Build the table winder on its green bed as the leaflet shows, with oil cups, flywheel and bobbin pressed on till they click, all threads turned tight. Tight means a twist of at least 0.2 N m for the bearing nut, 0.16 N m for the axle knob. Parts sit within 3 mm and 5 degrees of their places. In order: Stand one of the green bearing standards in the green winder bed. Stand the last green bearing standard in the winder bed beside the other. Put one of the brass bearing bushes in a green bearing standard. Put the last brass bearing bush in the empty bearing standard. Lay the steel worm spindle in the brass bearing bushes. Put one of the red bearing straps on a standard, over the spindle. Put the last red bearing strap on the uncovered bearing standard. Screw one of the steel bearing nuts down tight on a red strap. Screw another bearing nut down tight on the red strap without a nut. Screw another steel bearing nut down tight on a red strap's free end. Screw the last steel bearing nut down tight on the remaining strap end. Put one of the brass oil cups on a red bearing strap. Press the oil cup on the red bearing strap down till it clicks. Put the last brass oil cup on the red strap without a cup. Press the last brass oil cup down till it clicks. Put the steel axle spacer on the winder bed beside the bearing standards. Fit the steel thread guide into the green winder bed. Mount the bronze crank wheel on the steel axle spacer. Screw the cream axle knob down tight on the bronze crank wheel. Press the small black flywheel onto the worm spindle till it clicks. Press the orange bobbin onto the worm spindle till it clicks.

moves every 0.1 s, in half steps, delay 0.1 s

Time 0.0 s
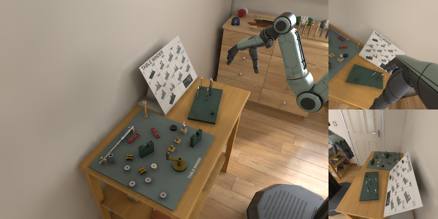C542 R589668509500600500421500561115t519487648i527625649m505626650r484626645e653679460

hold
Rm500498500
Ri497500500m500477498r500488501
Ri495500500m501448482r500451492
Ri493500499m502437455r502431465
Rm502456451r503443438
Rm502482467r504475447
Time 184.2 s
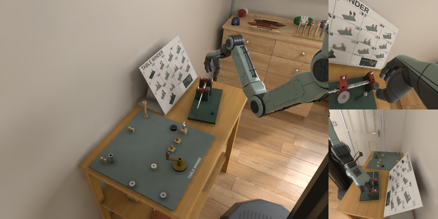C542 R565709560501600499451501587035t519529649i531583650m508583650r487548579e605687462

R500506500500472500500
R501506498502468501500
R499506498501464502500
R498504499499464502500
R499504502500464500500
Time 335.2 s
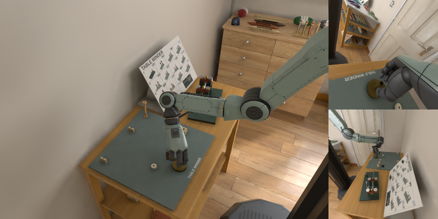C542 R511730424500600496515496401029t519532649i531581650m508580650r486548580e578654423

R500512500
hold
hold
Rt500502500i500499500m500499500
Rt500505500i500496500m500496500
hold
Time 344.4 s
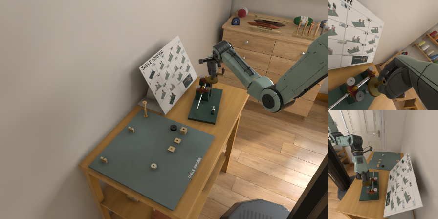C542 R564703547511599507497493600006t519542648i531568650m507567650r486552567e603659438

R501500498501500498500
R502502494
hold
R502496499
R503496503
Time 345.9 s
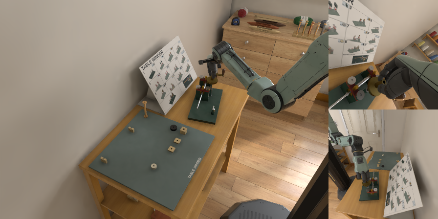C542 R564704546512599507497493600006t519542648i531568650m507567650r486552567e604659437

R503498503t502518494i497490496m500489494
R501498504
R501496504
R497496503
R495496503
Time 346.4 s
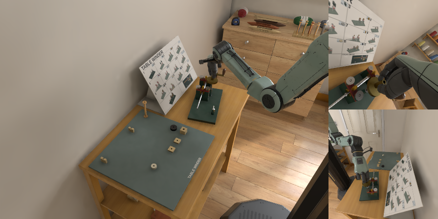C542 R564704547512599507497493600007t519542648i531568649m508567650r486552567e604659438

R496496501
R496496499
R497496497
R497496495
R501498496
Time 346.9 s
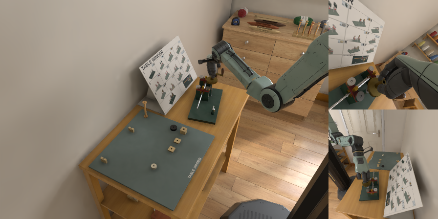C542 R563704547512599507497493600007t519542648i531568649m508567649r486552567e603658438

R504498499
hold
hold
hold
R502500501
R502504501
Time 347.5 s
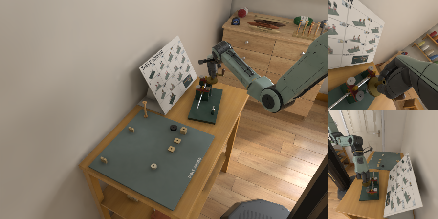C542 R564704547512599507497493600007t520542648i531568649m508567649r486552567e603659438

R502504501
hold
hold
hold
R500510500
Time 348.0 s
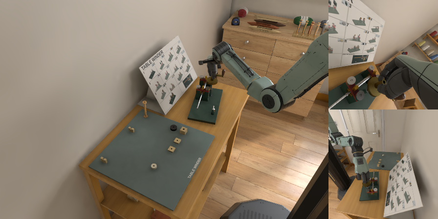C542 R564705547512599507497493600007t520542648i531568649m508567649r486552567e603659438

R500522500
R501532498499500502500
R500534500
R500530500
R500524500
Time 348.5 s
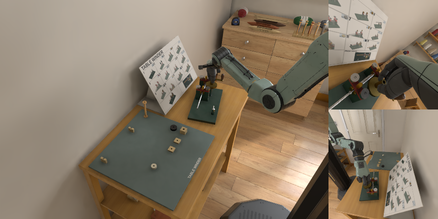C542 R564714547511599506497494600007t520542648i531568649m508567649r486552567e604659437

R501518498
R501512498
R500504500t500519493m500491495
hold
hold
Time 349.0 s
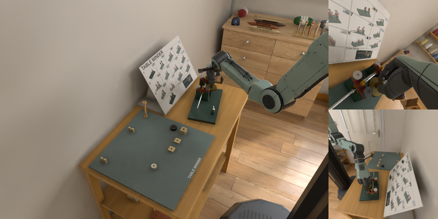C542 R564717547511599507497494600007t520542648i531569649m508567649r486552567e604659437

Rt500514495i499493497m499493496
Rt500505499i499498499m500497499
Rt500499500i500501500m501500500
Rm500501500
R500498500
R501496498t500500499i500501500m500501500
R501488498t500498500i500503500m500503500
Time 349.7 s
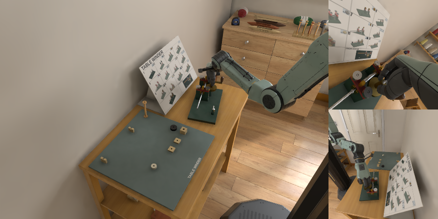C542 R564716547511599507497493600011t520539648i531570650m508569650r486552567e604659437

R500480500t500493500i499508500m500509500r500498503
R500466500t500492500i499508500m500511499r500497507
R500456500t500495500m500507500r500497508
R500452500t500499500i500502500r500499507
R500452500r500500505
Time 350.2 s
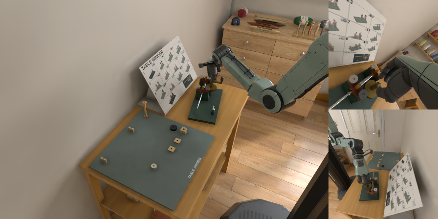C542 R564706547511599507497493600029t520532648i530580650m508580650r487549576e604659437

R500458500
R500468500r500500502
R500482500
hold
hold
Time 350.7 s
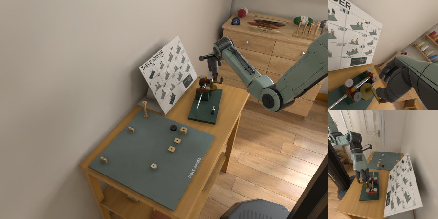C542 R564699547511599507497493600028t520533648i530580650m508580650r486549579e603658438

R503500497500492500500t500497500i500503500m500503500
R508498492498482501500
R513500489498474501500
R515500490499468502500
R513498491499464504500
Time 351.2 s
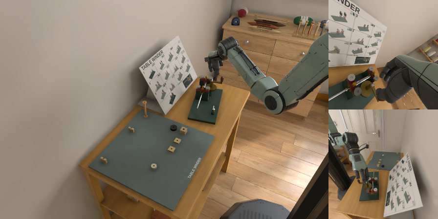C542 R566699545509599508478494597034t520530648i530582650m508583650r486549579e607660435

R513498491497464503500
R512498493498464501500
R510500492498464501500
R510500492497464503500
R512498493497464503500
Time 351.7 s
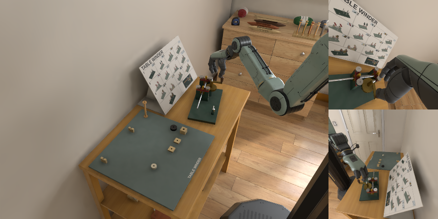C542 R569699543504600508446496584034t520530648i530582650m508583650r486549579e612661435

R512498493496464501500
R510500492496464501500
R510500494496464501500
R510500492496464501500
R510498492496464501500
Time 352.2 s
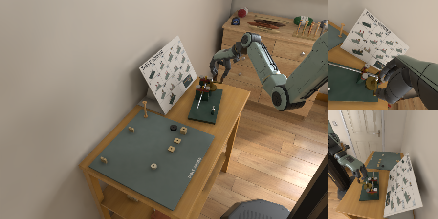C542 R571699541501600506422497563034t520530648i530582650m508583650r486549579e614660439

R510498492496464499500
R510500492496466499500
R510498494496466501500
R512500493496464501500
R512498493496464499500
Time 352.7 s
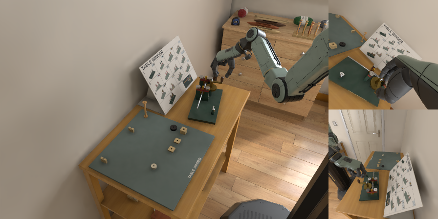C542 R574698539499600503405498532034t520530648i530582650m508583650r486549579e616656447

R513498491496464499500
R511498491496466499500
R511502489496472499500
R513508489499478498500
R512516493499488498500
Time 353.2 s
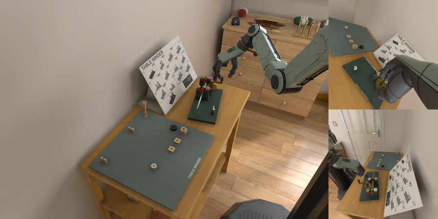C542 R578699536500600501400500499034t520530648i530582650m508583650r486549579e617652456

R508524494498496499500
R505528497
R502528501
R503516503
R507504506
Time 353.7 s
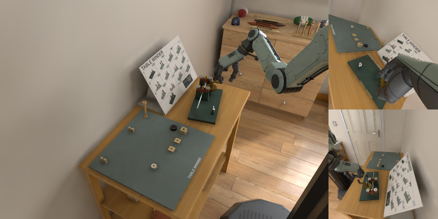C542 R580706535500600500400500497034t520530648i530582650m508583650r486549579e617652456

R508500510
R508500510
R503498503
R499496498
R495486495
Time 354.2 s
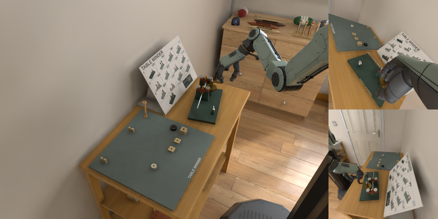C542 R581705537500600500400500497034t520530648i530582650m508583650r486549579e618651457

R496476493
R497464495
R499458498
R499472502
hold
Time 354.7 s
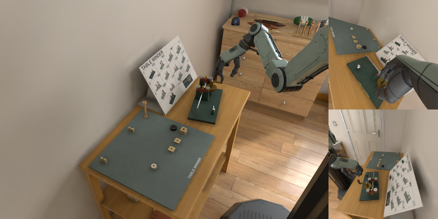C542 R580697536500600500400500498034t520530648i530582650m508583650r486549579e617651457

hold
hold
R488502484500502500500
R474504468500504500500
R461508454500506500500
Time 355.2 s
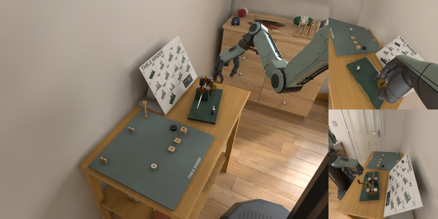C542 R578697534500600500400500499034t520530648i530582650m508583650r486549579e617652456

R451508443500506500500
R439512429500508500500
R429514420500512500500
R426514413499514502500
R425516411499516502500
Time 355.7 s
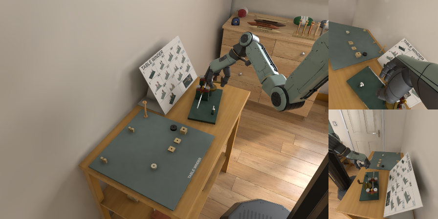C542 R562700515501600500400501508034t520530648i530582650m508583650r486549579e614660439

R425518411499516502500
R425520413499516502500
R425520413499516502500
R425522413500518500500
R425524413501518502500
